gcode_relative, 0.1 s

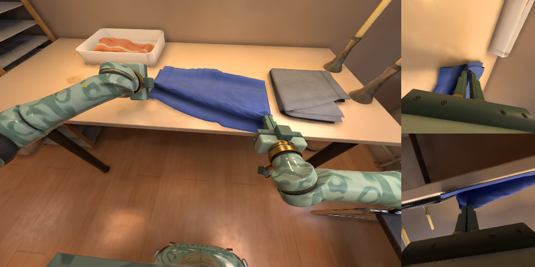R 557 -177 50, 98 1 -21, -1 100 2, 2. L 713 245 47, 80 1 -59, 59 2 80, 9. Base. Head 5 55. Camera 253 6 388, 57 5 -82, 9 -100 0

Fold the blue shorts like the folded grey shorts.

T1 G91 G1 X-1.5 Y-0.1 Z-2.3 A-0.3 B-2.5 C0.0 S0.0
T2 G91 G1 X-0.7 Y0.9 Z-0.2 A-0.4 B-1.5 C0.0 S5.8
